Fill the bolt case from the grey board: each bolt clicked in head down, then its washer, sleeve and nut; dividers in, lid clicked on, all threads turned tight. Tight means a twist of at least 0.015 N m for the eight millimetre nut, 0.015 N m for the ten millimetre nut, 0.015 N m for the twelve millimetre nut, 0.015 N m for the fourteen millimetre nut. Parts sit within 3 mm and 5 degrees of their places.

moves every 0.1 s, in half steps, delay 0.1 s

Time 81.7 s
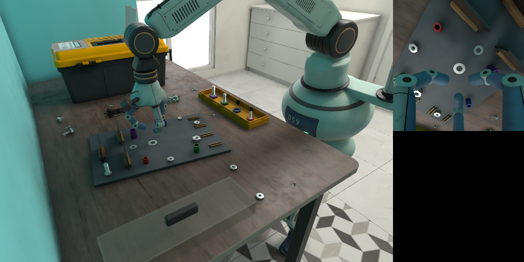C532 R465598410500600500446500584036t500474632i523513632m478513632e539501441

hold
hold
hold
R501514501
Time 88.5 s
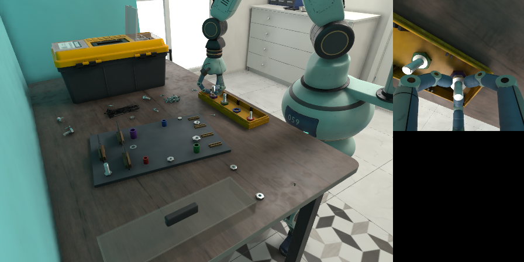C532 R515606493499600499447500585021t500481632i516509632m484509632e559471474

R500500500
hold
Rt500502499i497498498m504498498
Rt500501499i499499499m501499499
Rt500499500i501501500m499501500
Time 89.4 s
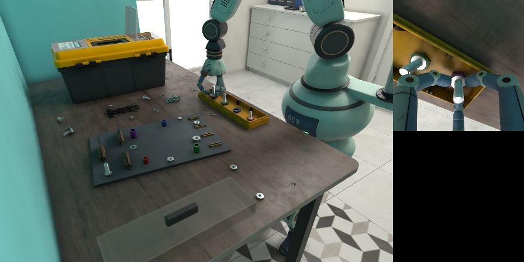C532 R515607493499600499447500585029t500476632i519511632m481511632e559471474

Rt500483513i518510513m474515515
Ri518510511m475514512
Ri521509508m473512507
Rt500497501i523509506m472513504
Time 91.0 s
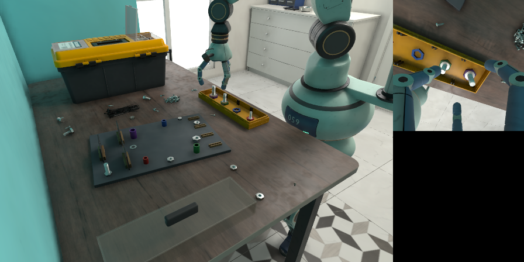C532 R520589477498600500462499592083t500457646i545525646m453525646e578462467

R536498401499522499500i492497500
R536498398499522499500
R536500398499522499500
R533502401499522499500
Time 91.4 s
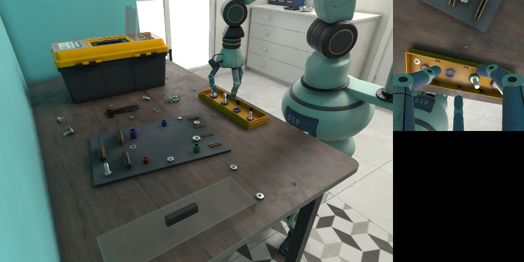C532 R528589455499600500478499597071t500457646i538522646m462522646e584460462

R532508408499520499500
R530516415499518499500
R523524433499516499500
R517530452499514499500
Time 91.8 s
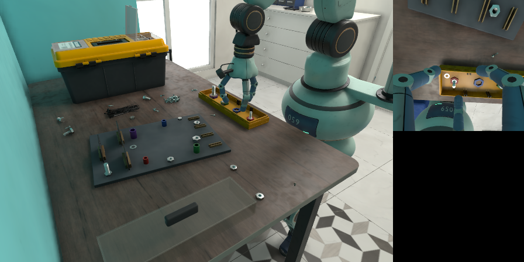C532 R534591439500600501490499600071t500457646i538522646m462522646e584460460

R508532472497510500500
R503526489
R501514499500502500500
hold
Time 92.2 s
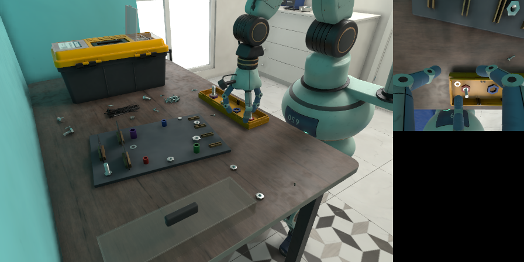C532 R535597433500600500496500600071t500457646i538522646m462522646e580463456

hold
R497512497
R496526496
R497532497500502500500
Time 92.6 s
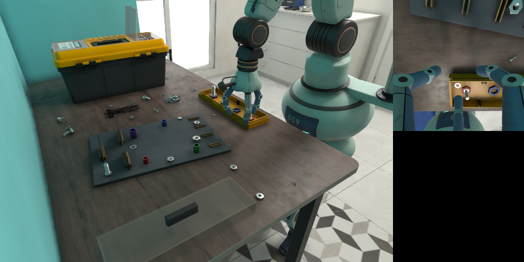C532 R535600433500600501497499600071t500457646i538522646m462522646e577464454

R500534500
R503528500
R500520500
R500510500
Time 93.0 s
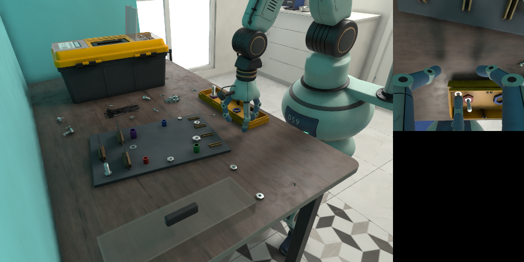C532 R535606433500600501498499600071t500457646i538522646m462522646e573467452

hold
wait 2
R500502500
hold
R500500500
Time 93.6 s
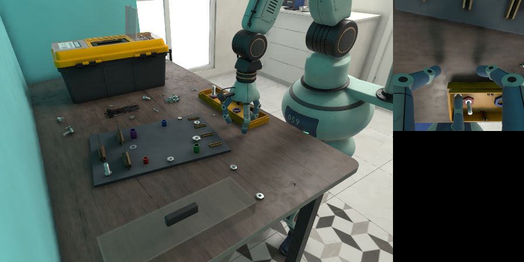C532 R535607433500600501498499600070t500457646i538522646m463522646e572467451

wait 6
R500502500
R496502499
R493502499
R489502500m500500499
R486502503
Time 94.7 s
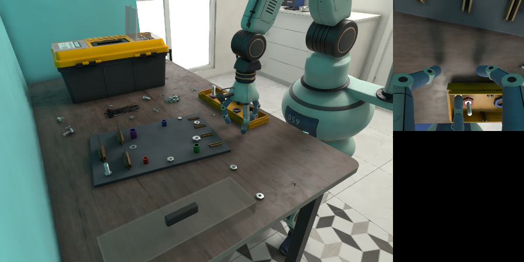C532 R534607433500600501498499600071t500457646i538522646m463522646e571468451

R486502506
R489500506
R493500504
R499500501m500500501
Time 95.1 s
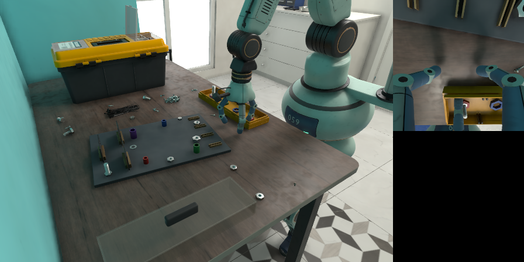C532 R531607434500600501498499600070t500457646i538522646m463522645e570468451

hold
hold
R497500506
R494500509
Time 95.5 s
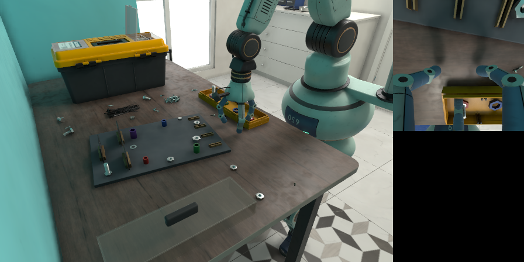C532 R531607434500600501497499600070t500457646i538522646m463521646e570468451

R492502511
R492502514
R492500517
R492502517m499501501
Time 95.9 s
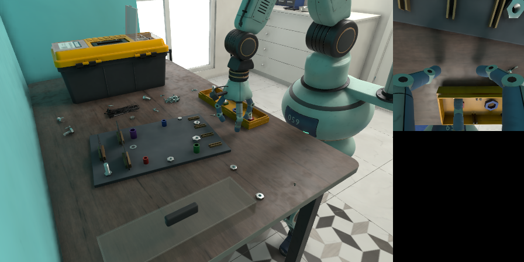C532 R530607436500600501498499600070t500457646i538522646m463521646e569468452

R494502517
R497500517
R500502517
R504502516m500501500
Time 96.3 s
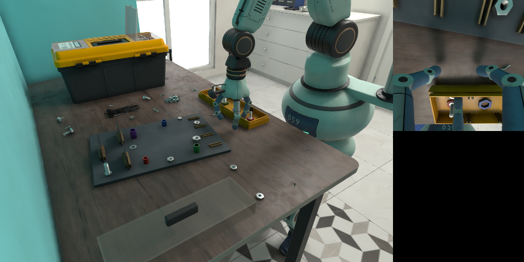C532 R528607440500600501498499600071t500457646i538522646m462521646e569468453

R506502511
R506500508
hold
R503500503m500499500
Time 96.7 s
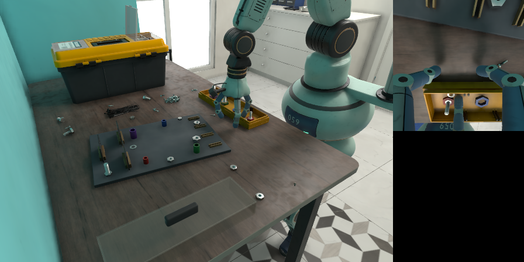C532 R530607443500600501497499600071t500457646i538522646m462522646e569468454

hold
hold
hold
R500496497
R500490494
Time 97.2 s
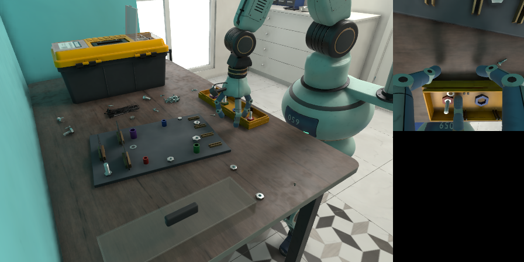C532 R530607443500600501498499600071t500457646i538522646m462521646e570467455

R501492487
R501496482
R501500482499500499500
R501502484
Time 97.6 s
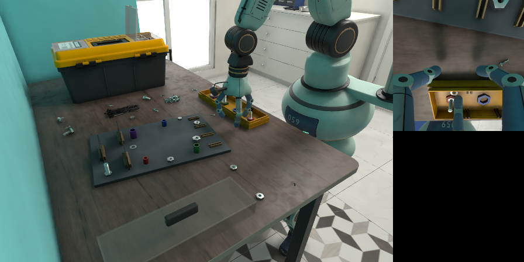C532 R530605441500600501497499600071t500457646i538522646m462521646e571467454

R500506492
R501508496
R501508499
Rm498498499
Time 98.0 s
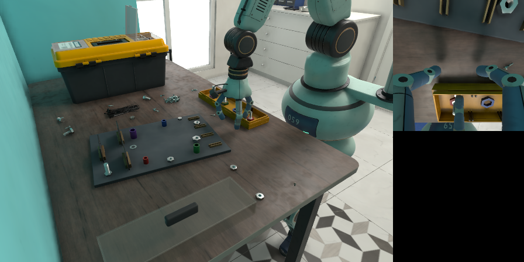C532 R530606438500600500497500600070t500457646i538522646m464523646e570468453

R500504503m497498499
R500502506
R500502508m495499500
R500500511
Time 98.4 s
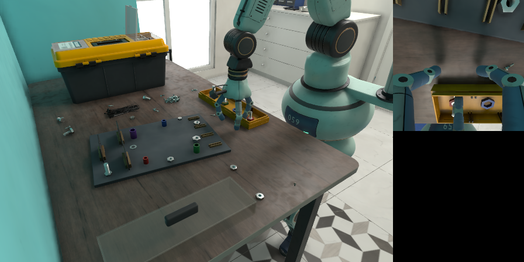C532 R530607439501600500497500600069t500457646i538522646m465520645e569468453

R500500514m495501501
R499500513m497502501
R500500511m500502501
R500502511
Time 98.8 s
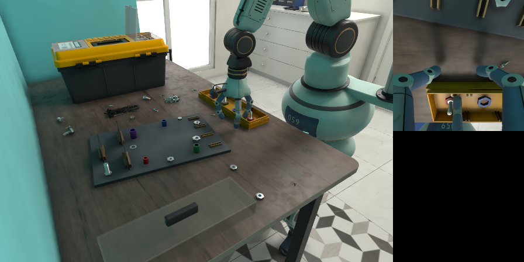C532 R530607442500600500498500600072t500457646i538522646m460521646e569468454

Rm502501500
Rm501501500
Rm501502500
hold
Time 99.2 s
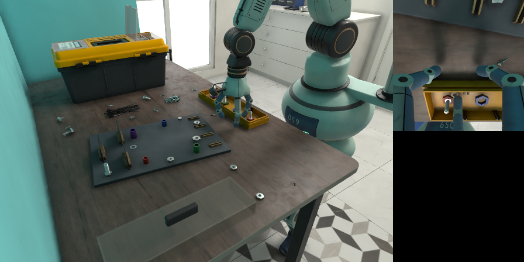C532 R530607443501600500498500600071t500457646i538522646m461521646e569468455

Rm502502501
R499502501
R497502503
R494502506
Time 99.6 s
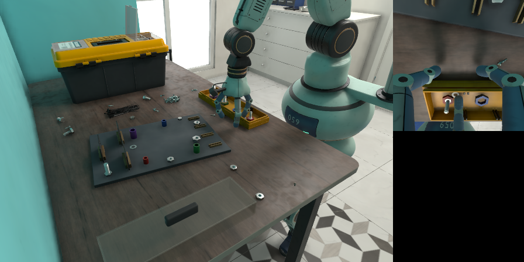C532 R530607443501600500498500600071t500457646i538522646m463522646e569468455

R494502506
R496502507
R497502506m499500500
hold
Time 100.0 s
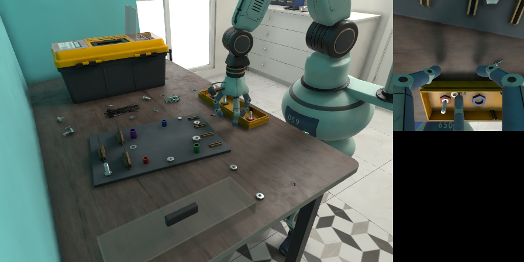C532 R529607445501600500498500600070t500457646i538522646m464522646e569468455

hold
hold
R503502503m499500500
R504502504
R506502503
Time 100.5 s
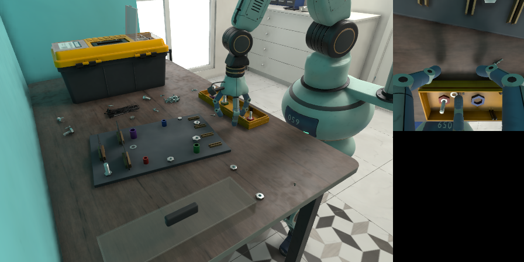C532 R529607445501600500498500600070t500457646i538522646m463521646e569468455

R506502503
hold
hold
hold
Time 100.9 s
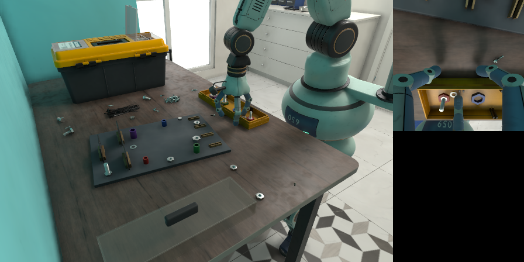C532 R530607446501600500498500600070t500457646i538522646m463521645e569467456

R500494500t500506494i490494487m510494488
R500486500t500511489m510494487
R500476500500500503500t500511488i491495489m509495489
R500470500t500509492i491495496m508496496
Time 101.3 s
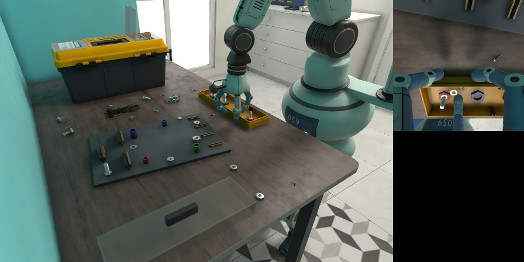C532 R530605446500600500498500600050t500465638i528516635m472516635e570467456

R509476503i491495499m509495499
R517488506t500503499i489494500m511494500
R526496508t500503499i490494499m510494499
R528498508t500506500i495497500m505497500
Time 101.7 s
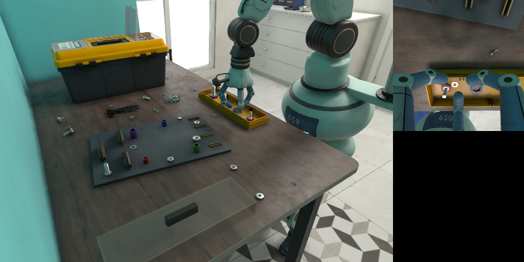C532 R533600447499600500498500600028t500473633i517510633m484509633e577463458

R530500510t500511500i496498500m504498500
R526502508t500502499i498499499m502499499
R518504507t500502498i494497497m505497497
R510506504t500504500i499499500m501499500
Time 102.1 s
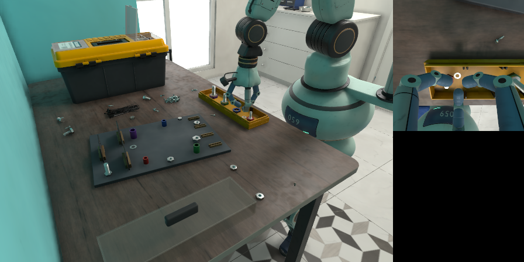C532 R538601448499600500498500600018t500479632i513508633m487508632e579462459

R506508503t500505501m500500501
R503512500t500505501
R500512500t500500499i499500499m501500499
R500512500t500502500i501501500m499500500
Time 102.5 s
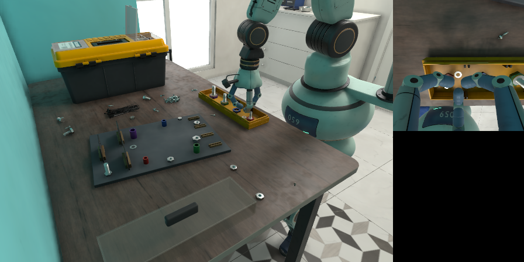C532 R540603449499600500498500600013t500484632i512507632m488507632e578463458

R500510500
R500510500
R500510500
R500510500
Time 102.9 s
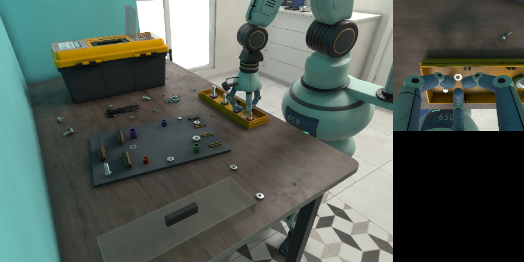C532 R539605449499600500498500600013t500486633i513507632m487507632e575464458

R500510500
R500508500
hold
R500502500
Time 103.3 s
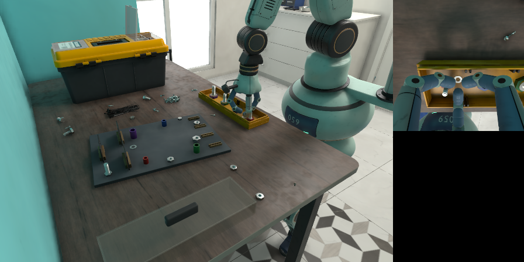C532 R539607449499600500498500600013t500486633i513507632m487507632e574465457

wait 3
R500502500
R499506499
R499508499
R499508499
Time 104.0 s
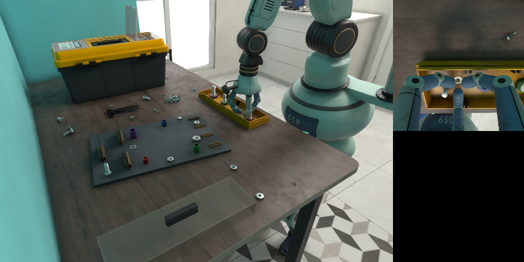C532 R539608449499600500498500600013t500486633i513507632m487507632e573465457

R500506500
R501506499
R500508500
R500508500
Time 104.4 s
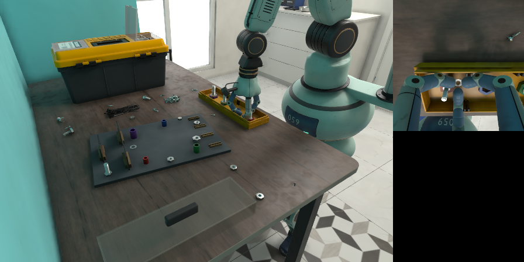C532 R539610448499600500498500600013t500486633i513507632m487507632e571466456

R500508500
R500506500
R500500500m500501501
Ri500499500
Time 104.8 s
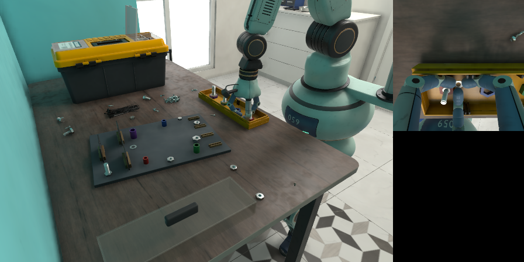C532 R539611449499600500498500600012t500486632i513508632m488506632e570467456

hold
hold
Rm499501501
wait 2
Rt500499500
R500502500
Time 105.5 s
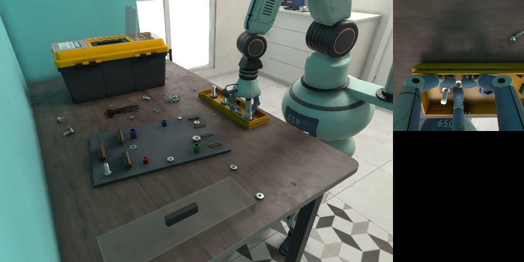C532 R539610449499600500498500600012t500486633i512507632m488507632e570467456

R500504500
hold
Rm498501502
Ri500500501
Rt500503501i497499501m501500502
R500502500t500505500i496498500m503498501
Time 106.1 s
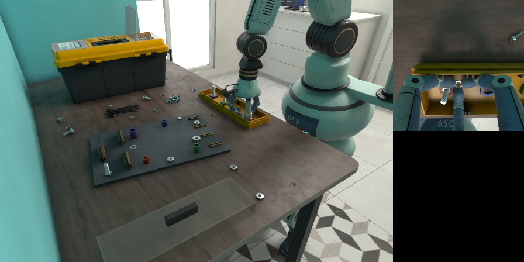C532 R539611449499600500498500600012t500486632i512507633m488507632e570467456

Ri495497500m504498501
Rt500500499i499499499m501499500
Rt500502498i497498497m501499499
Rt500503497i495497495m502499497
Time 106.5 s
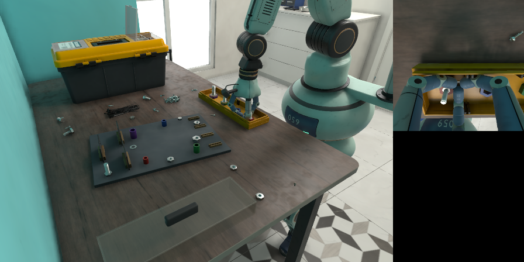C532 R539611449499600500498500600005t500488633i510506633m492505632e570467456

R500500500i496498497m502499498
Rt500503499i497498498
hold
Rt500503502i498499502m502499502
hold
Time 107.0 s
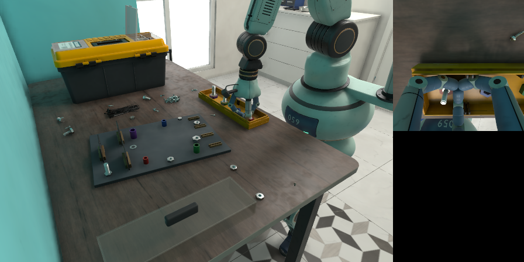C532 R539611449499600500498500600001t500491631i507504630m492504630e570467456

Rt500504501i497498502
Rt500502500i499499500
Rt500503498i497498498m503498498
Rt500504497i495497496m506497496
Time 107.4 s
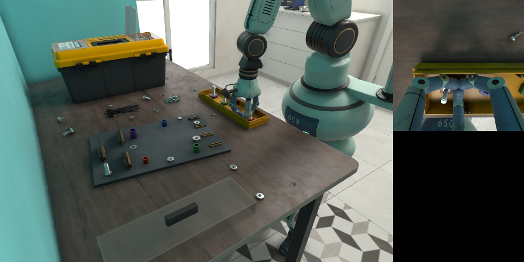C532 R539610449499600500498500600000t500493633i506504633m493504633e571467456

R500502500t500503497i496497496m505497496
R500498500t500499498i500499498m501500498
R500494500t500495500i504502500m497502500
R500494500t500494500i506503500m495503500
R500496500m495503501
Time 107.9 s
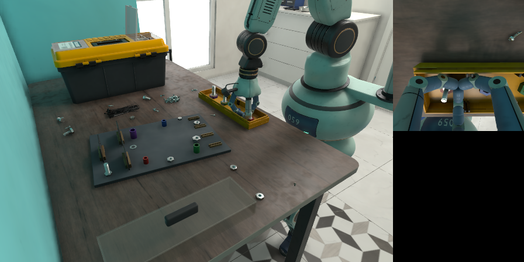C532 R539609449499600500498500600006t500489632i509505632m491505632e572466456

Rt500497500
hold
hold
hold
R499490499
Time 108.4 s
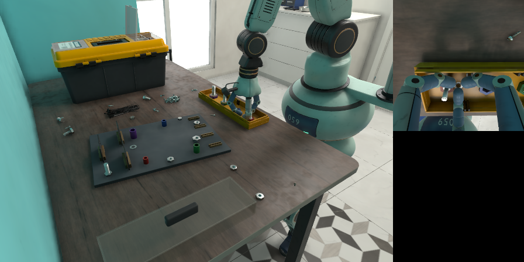C532 R539609449499600500498500600012t500486632i512507632m488507633e572466456

R496478499
R494476497
R491482494
R493490496
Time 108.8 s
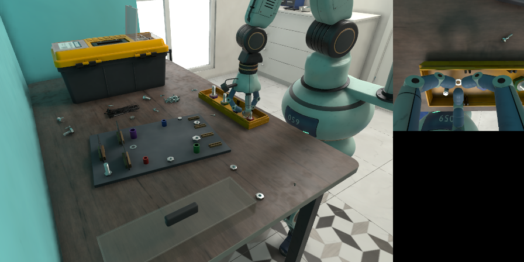C532 R539605448499600500498500600012t500486632i512507632m488507633e575464457

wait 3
Rm502499500
hold
hold
Rm502499500
hold
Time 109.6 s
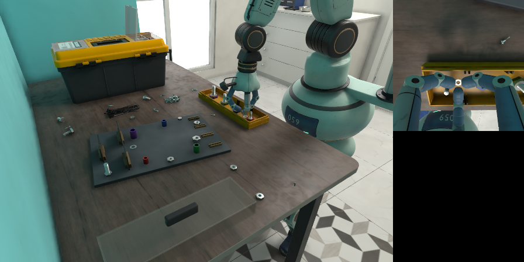C532 R538604448499600500498500600011t500486632i512507632m490506633e576464457

Rm502499500
hold
Rm502499500
hold
Rm502499500
hold
Rm502499500
Rt500495500i504503500m491505499
R500492500t500484501i514508501m480511500
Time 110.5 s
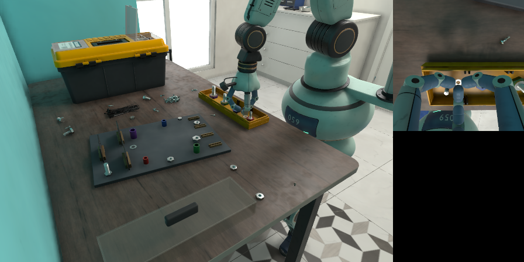C532 R538604448499600500498500600010t500485632i513507632m492504633e576464457

R500484500t500481505i524514512m471517512
R499478499t500479512i521512513m476514513
R494478497t500485511
R491488494500500497500
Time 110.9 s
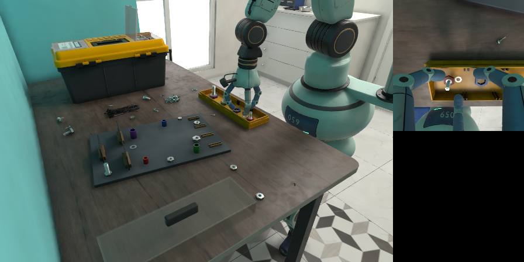C532 R537600447499600500498500600066t500461643i536521645m464521645e580462459

R489496494m499501501
R487500493500500500500
R490500493t500499500
R489500492
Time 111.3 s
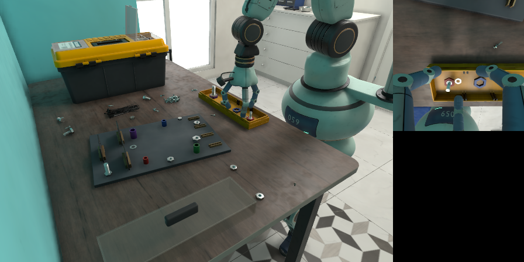C532 R535600446500600500498500600070t500458645i537521645m463522646e578463458

R489500492
R490500493
R491500494
R493500496
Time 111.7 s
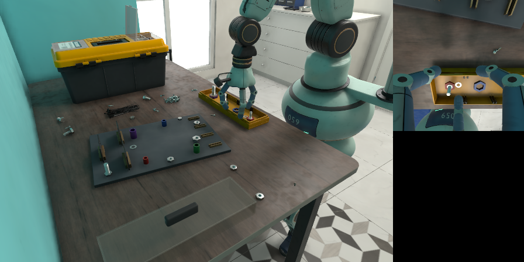C532 R533600445500600500498500600070t500457646i537521645m463522646e577463458

R494500497
R496500499
R497502497
hold
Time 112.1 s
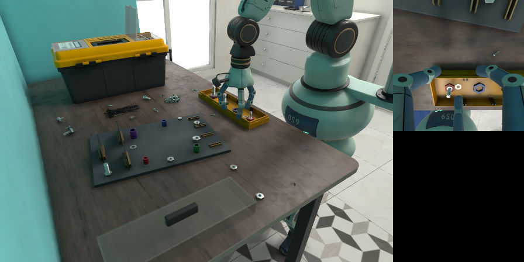C532 R532600444500600500498500600070t500457646i537521645m463522646e577463457

R500504500
R500508500
R500512500
R500516500
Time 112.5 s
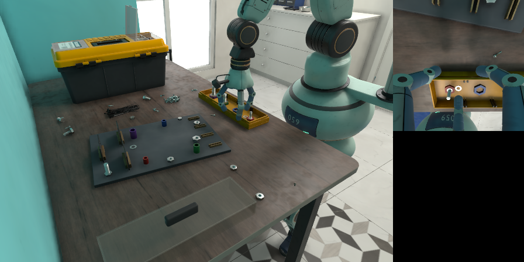C532 R532601444500600500498500600070t500457646i537521645m463522646e576464457

R500520500
R500520500
R500516500
hold
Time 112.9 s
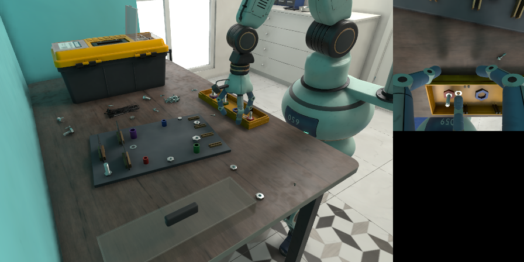C532 R532605444500600500498500600070t500457646i537521645m463522646e571466455

hold
hold
R501504501
R501508501
hold
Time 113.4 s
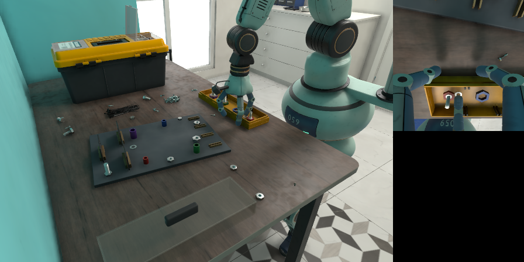C532 R532606444500600500498500600070t500457646i537521645m463522646e571467455

R500504500
R497502500
R496502499
R493502499
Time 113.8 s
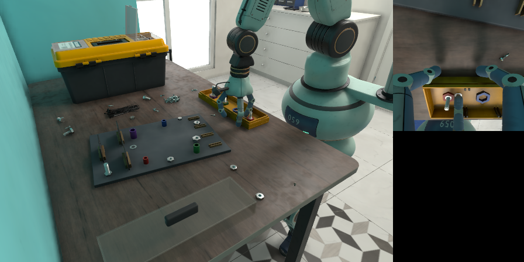C532 R532607444500600500498500600070t500457646i537521645m463522645e570467455

R491502497
R491502497
R491502497
hold
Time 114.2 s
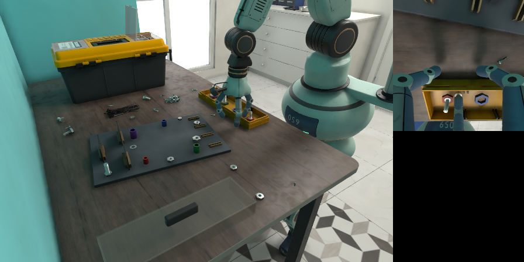C532 R530607444500600500498500600070t500457646i537521645m463522645e569468455

hold
Rm499500501
hold
R499502499
hold
